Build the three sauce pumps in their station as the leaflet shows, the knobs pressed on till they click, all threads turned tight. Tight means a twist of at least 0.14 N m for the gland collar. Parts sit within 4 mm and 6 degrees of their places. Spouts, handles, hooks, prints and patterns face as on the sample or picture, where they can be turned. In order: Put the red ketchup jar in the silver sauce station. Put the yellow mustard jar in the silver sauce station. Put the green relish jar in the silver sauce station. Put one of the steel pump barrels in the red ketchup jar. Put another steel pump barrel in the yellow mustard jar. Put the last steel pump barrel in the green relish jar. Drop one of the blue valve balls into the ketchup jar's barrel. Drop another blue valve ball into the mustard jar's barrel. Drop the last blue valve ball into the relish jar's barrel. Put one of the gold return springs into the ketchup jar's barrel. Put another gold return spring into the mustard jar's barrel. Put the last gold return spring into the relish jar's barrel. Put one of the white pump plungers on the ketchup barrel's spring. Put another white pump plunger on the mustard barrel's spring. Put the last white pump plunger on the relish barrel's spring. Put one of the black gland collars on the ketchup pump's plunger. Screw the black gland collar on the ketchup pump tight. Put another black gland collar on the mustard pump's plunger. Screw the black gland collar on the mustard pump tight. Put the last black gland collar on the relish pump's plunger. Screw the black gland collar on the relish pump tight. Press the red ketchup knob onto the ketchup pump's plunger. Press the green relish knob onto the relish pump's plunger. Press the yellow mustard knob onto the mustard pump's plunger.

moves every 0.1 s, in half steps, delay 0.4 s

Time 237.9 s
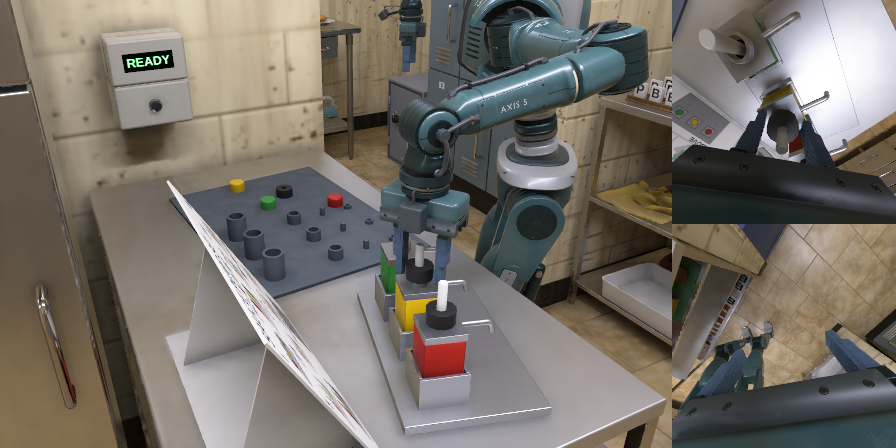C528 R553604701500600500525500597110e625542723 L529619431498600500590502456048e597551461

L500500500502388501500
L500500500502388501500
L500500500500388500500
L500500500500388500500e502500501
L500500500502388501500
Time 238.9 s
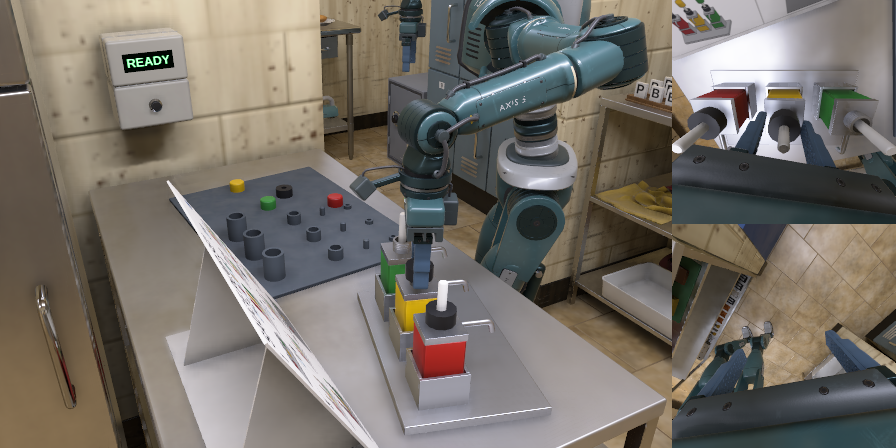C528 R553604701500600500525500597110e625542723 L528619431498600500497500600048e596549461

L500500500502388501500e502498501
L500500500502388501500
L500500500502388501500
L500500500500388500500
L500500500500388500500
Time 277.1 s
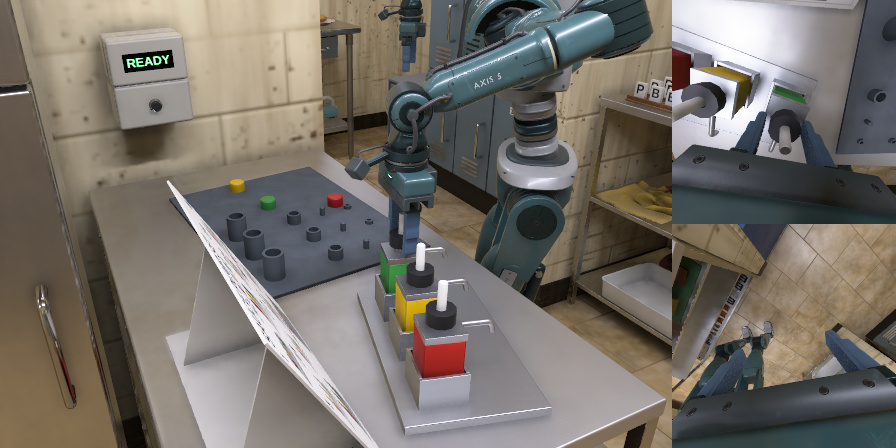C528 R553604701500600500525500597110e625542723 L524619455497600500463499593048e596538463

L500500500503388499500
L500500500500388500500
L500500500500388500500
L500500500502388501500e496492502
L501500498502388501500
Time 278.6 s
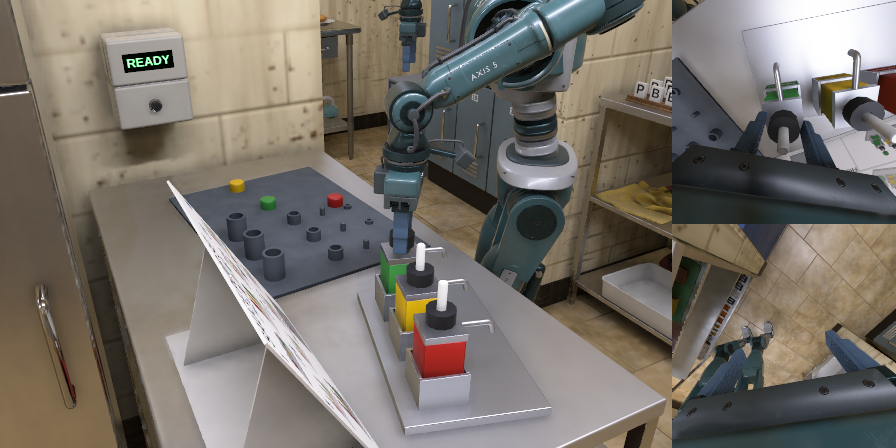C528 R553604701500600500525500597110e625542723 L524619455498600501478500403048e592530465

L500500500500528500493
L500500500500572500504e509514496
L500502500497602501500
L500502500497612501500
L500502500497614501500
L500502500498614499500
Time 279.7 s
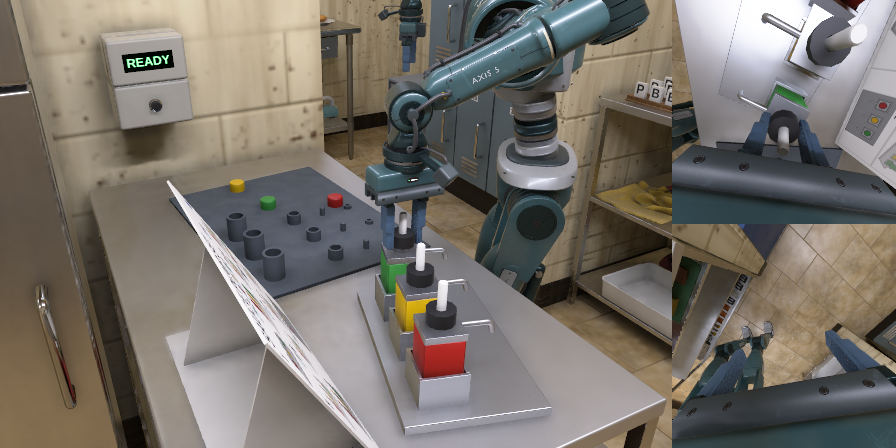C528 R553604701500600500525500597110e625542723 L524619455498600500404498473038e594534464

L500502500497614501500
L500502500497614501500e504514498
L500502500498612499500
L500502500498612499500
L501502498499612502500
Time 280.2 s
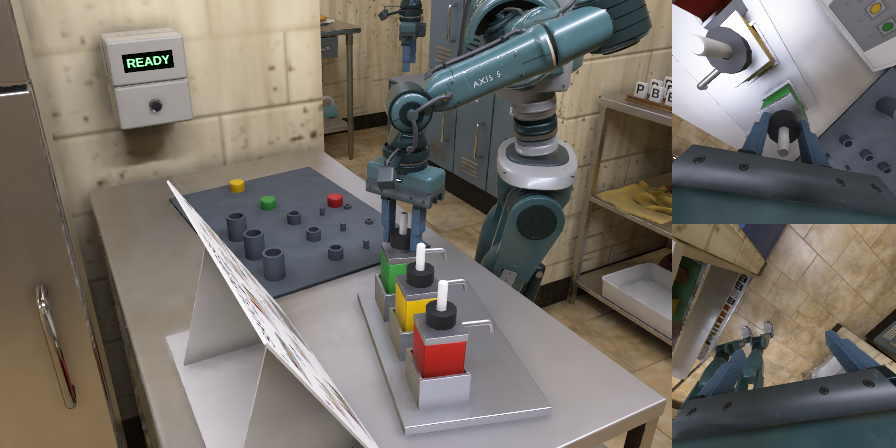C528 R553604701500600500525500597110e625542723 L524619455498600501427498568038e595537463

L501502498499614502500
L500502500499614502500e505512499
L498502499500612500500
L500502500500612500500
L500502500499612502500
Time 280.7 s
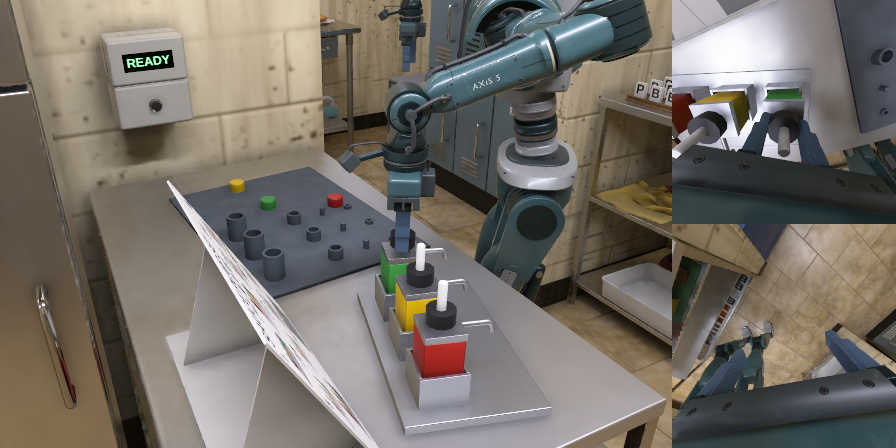C528 R553604701500600500525500597110e625542723 L524619455498600500522500598038e596540463

L500502500499614502500
L500502500499614502500e505510499
L500502500499612502500
L500502500499612502500
L500502500498612499500
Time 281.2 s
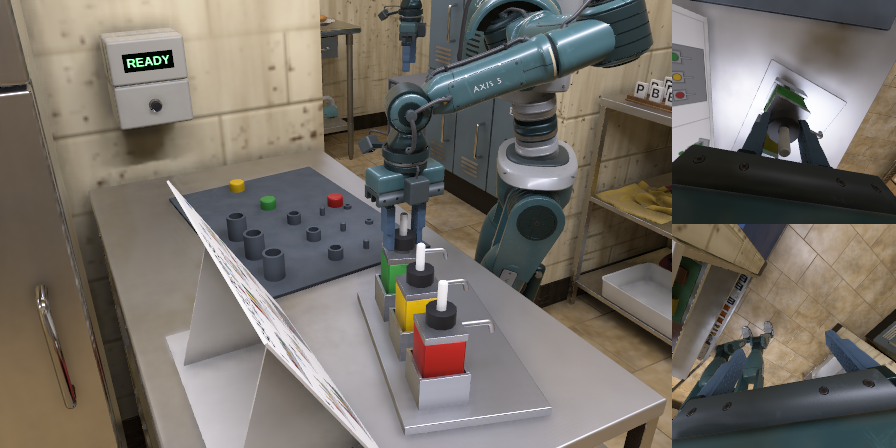C528 R553604701500600500525500597110e625542723 L524619455498600500595502531038e597542462

L498502499498614499500e501510498
L500502500500612500500
L500500500500584500500
L500500500500540500500
hold
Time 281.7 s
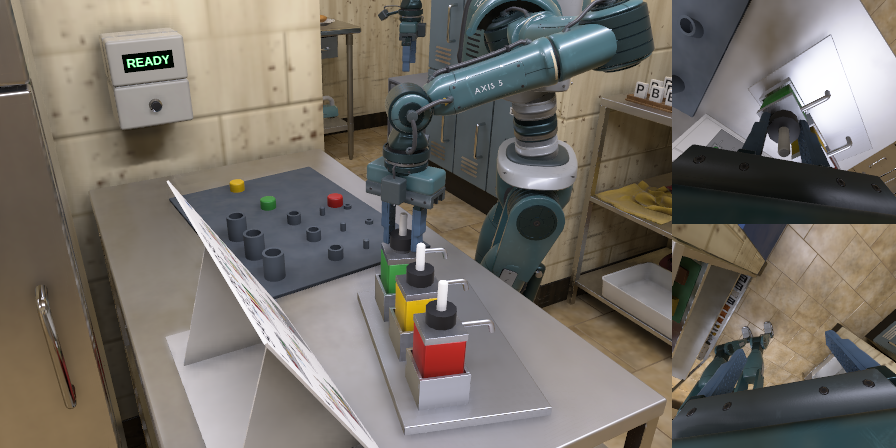C528 R553604701500600500525500597110e625542723 L524620455498600500575502434038e597543462

hold
L500500500500500500510
hold
hold
hold
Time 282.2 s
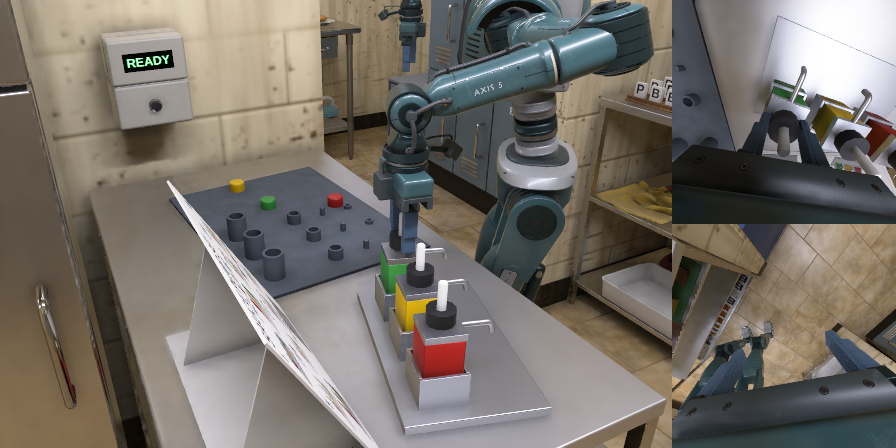C528 R553604701500600500525500597110e625542723 L524620455498600500526501403038e598544462

L500500500500488500500
L500500500502450501500
L500500500502410501500e500500500
L500500500500392500500
L500500500500388500500
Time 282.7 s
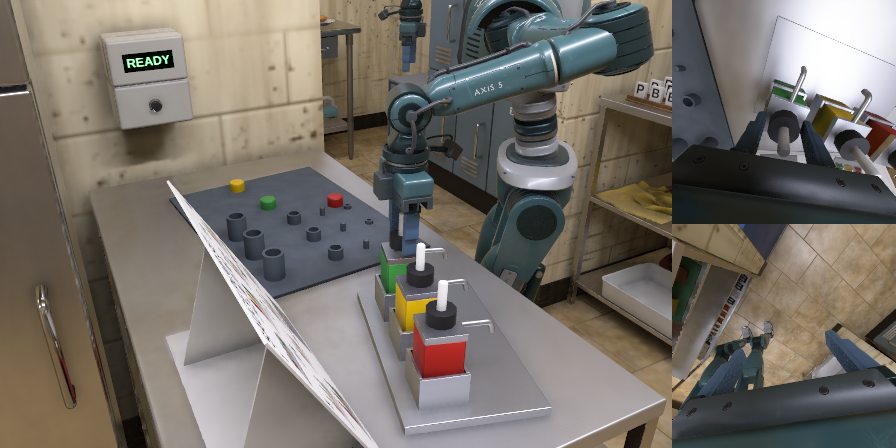C528 R553604701500600500525500597110e625542723 L524620455498600500526501403048e598544462

L498500499502388501500
L500500500503388499500
L500500500503388499500e496498500
L500500500500388500500
L500500500500388500500
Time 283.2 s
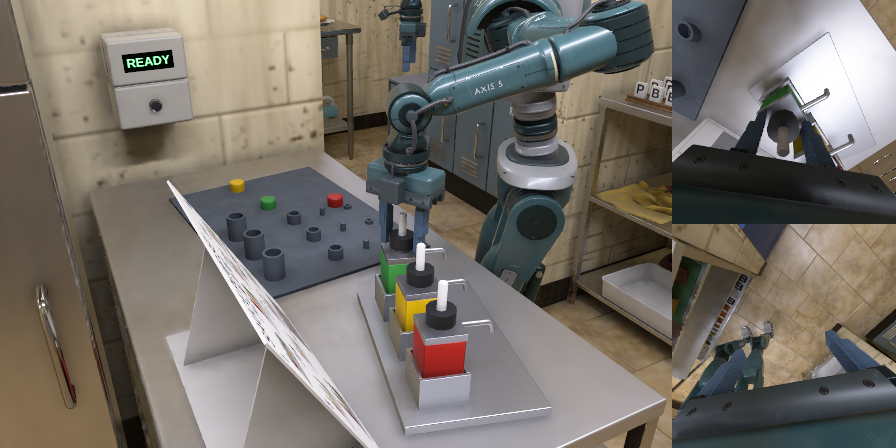C528 R553604701500600500525500597110e625542723 L524620455498600500585502447048e597543462

L500500500502388501500
L500500500502388501500e502496501
L500500500503388499500
L500500500503388499500
L500502500500388500500
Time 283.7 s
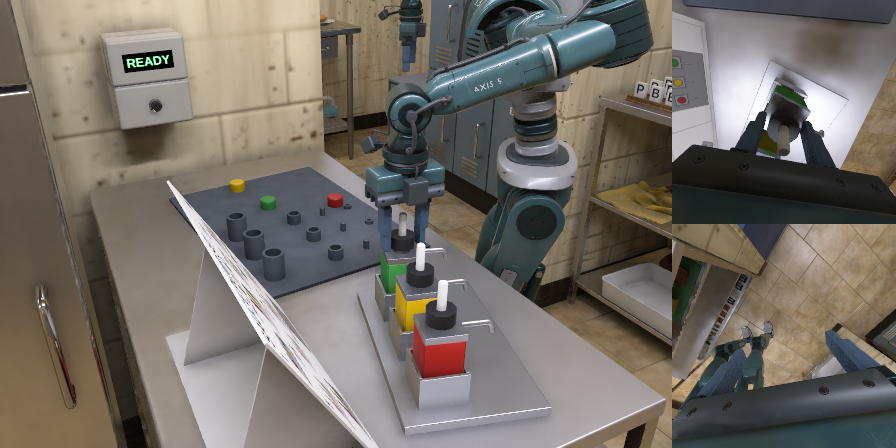C528 R553604701500600500525500597110e625542723 L524620455498600500589502546048e597541462

L500500500500388500500
L500500500502388501500e497496501
L501500498502388501500
L500500500503388499500
L500500500503388499500
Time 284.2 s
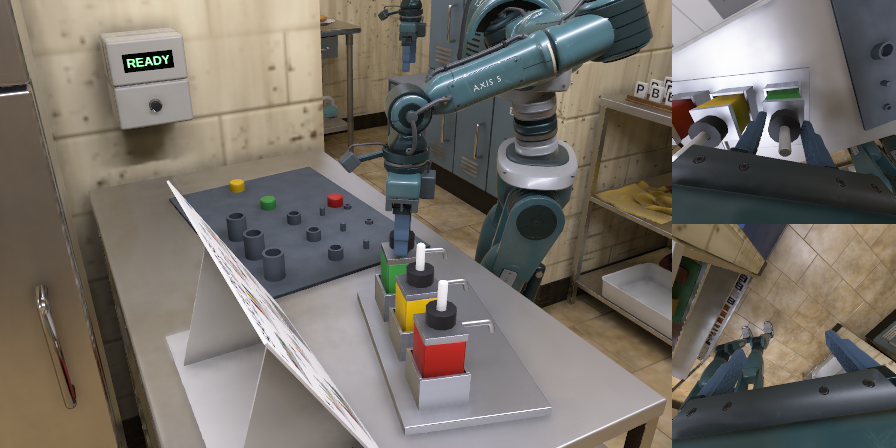C528 R553604701500600500525500597110e625542723 L524620455498600500507500600048e596539463

L500500500502390501500
L500500500500390500500e499494502
L502500501500388500500
L500500500502388501500
L500500500502388501500
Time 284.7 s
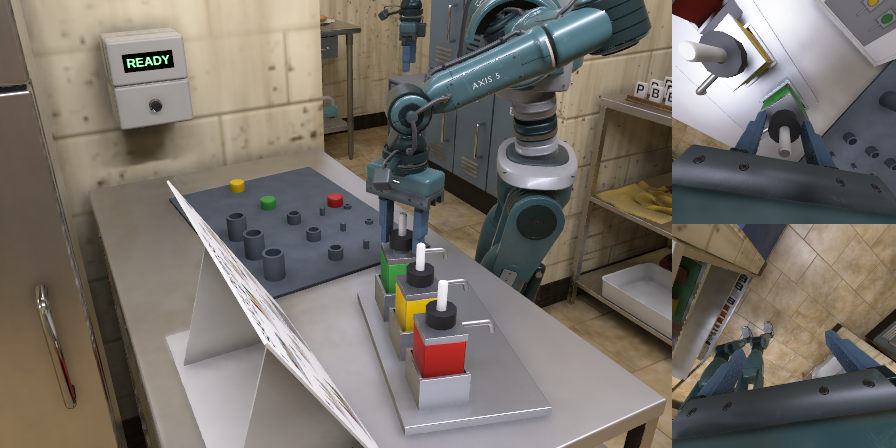C528 R553604701500600500525500597110e625542723 L524620455498600501418498557048e595537463

L500500500502388501500
L500500500503388499500
L500500500503388499500e495492501
L500500500500398500500
L500500500500438500500
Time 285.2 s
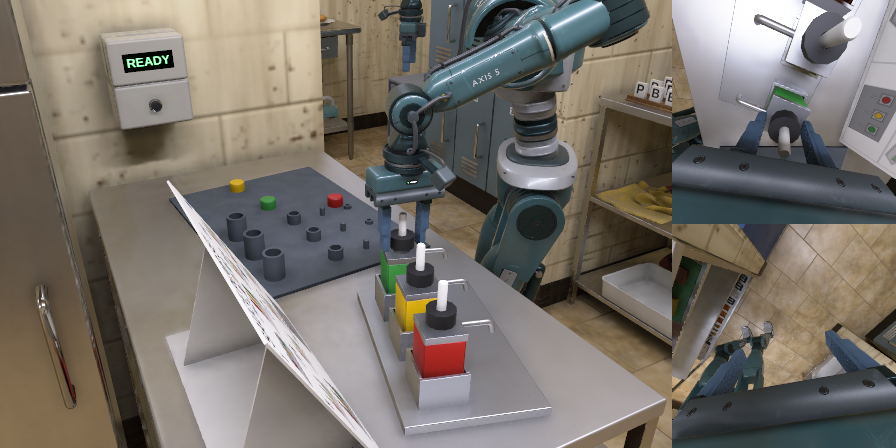C528 R553604701500600500525500597110e625542723 L524620455498600500409498460048e594534464

L500500500500478500500
hold
L500500500500500500485
hold
hold
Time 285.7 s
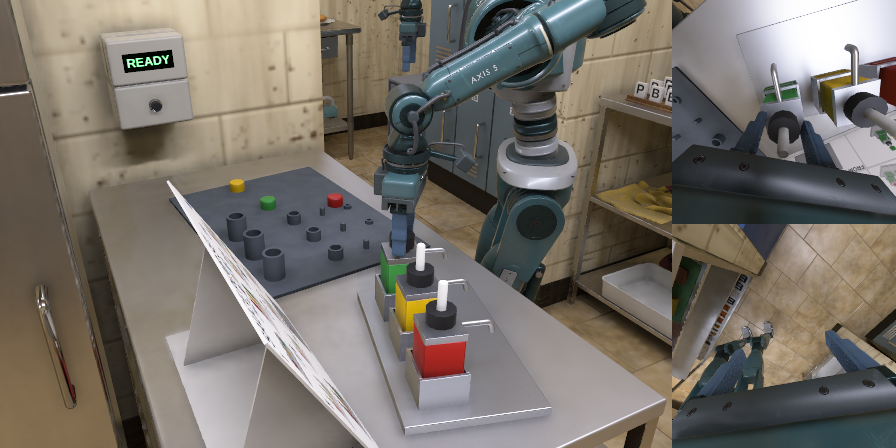C528 R553604701500600500525500597110e625542723 L524620455498600500473500404048e592531464

hold
L500500500500512500500
L500500500500550500493
L500500500500590500504
L500500500498608499500
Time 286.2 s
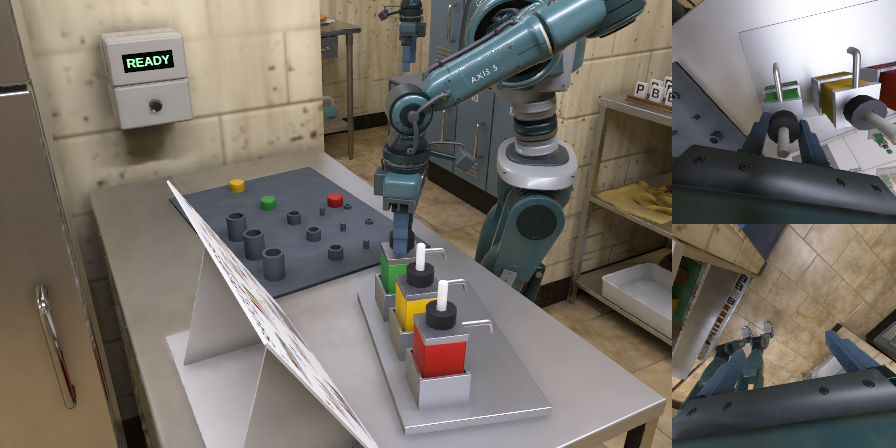C528 R553604701500600500525500597110e625542723 L524620455498600500475500403038e592531464

L500500500497612501500e509516496
L500500500499612502500
L500500500500612500500
L502500501498612499500
L502500501497612501500
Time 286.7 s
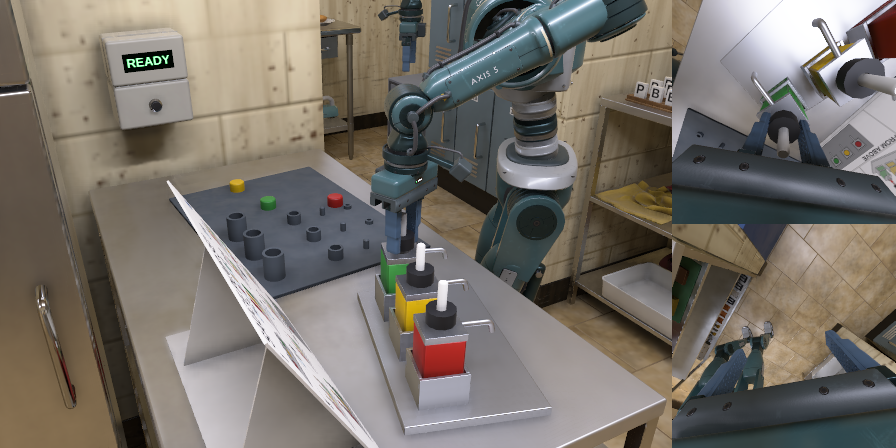C528 R553604701500600500525500597110e625542723 L524620455498600500428499431038e593533464

L502500501497612501500e506516497
L500502500498612499500
L500502500498612499500
L500502500497612501500
L500502500497612501500
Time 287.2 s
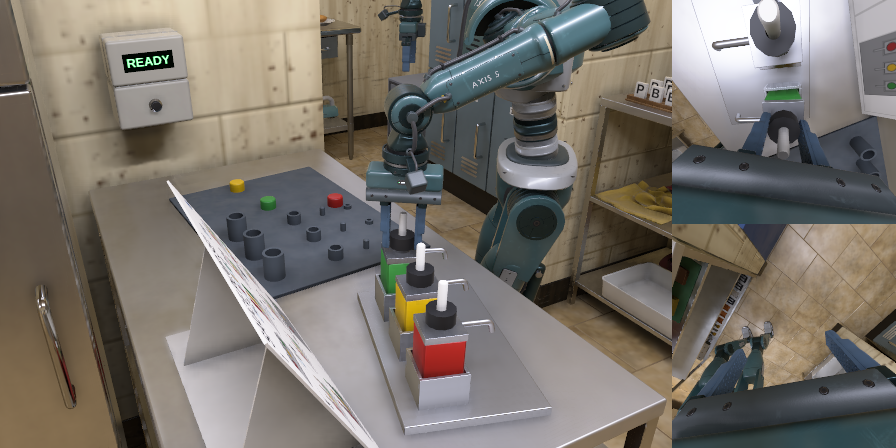C528 R553604701500600500525500597110e625542723 L524620455497600501403497526038e594536463

L501502498497612501500
L501502498498612499500e505510499
L501502498497612501500
L500502500497612501500
L500502500498612499500
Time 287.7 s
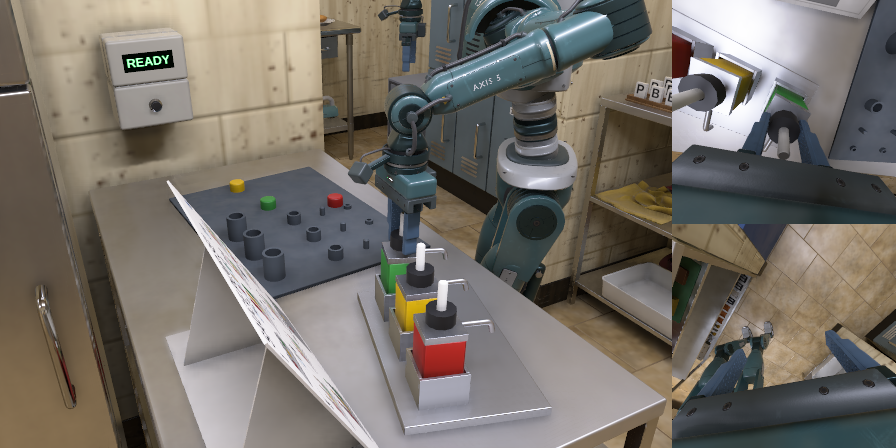C528 R553604701500600500525500597110e625542723 L524620455498600501472499596038e595539463

L500502500500612500500e504512498
L501502498500612500500
L501502498499612502500
L500502500499612502500
L500502500500612500500
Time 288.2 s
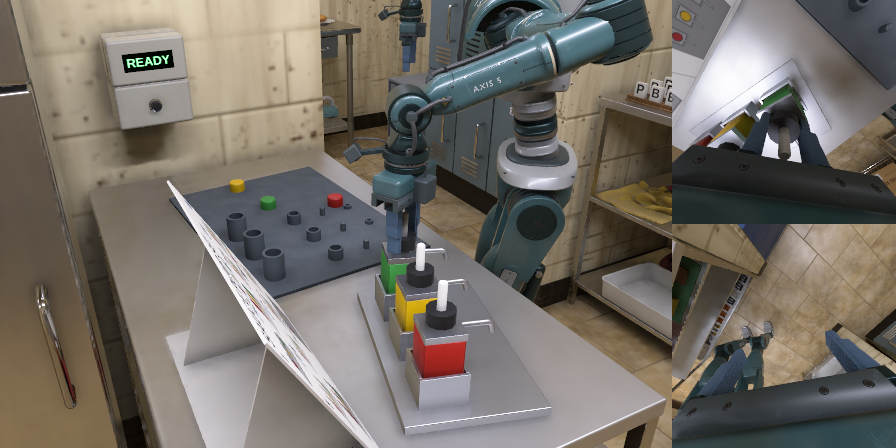C528 R553604701500600500525500597110e625542723 L524620455498600500568501573038e596541462

L498502499498612499500e501510498
L500502500499612502500
L500500500499612502500
L500500500499610502500
L500500500500600500500e501512498
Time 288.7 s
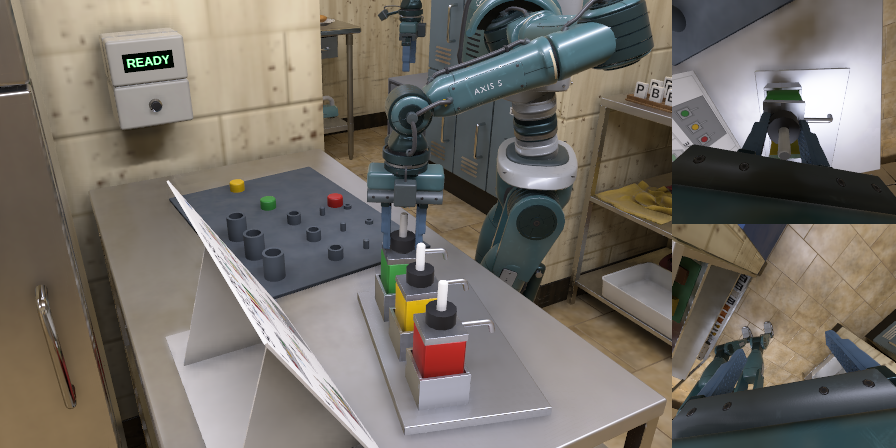C528 R553604701500600500525500597110e625542723 L524620455498600500598502480038e597542462

L500500500500562500500
hold
L500500500500504500500
hold
hold
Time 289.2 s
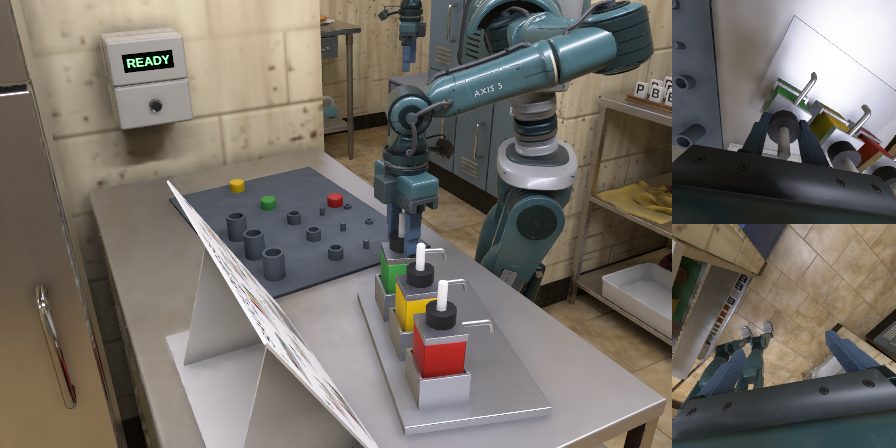C528 R553604701500600500525500597110e625542723 L524620455498600500536501407038e597545462

L500500500500500500510
hold
hold
hold
L500500500500488500500
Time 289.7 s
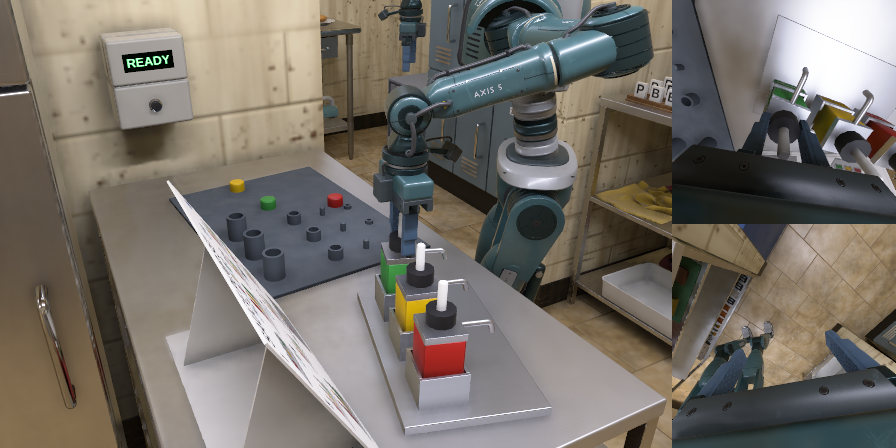C528 R553604701500600500525500597110e625542723 L524620455498600500527501404038e597545462

L500500500502448501500
L500500500502408501500
L501500498500390500500
L500500500500388500500
L499500502502386501500e502496501
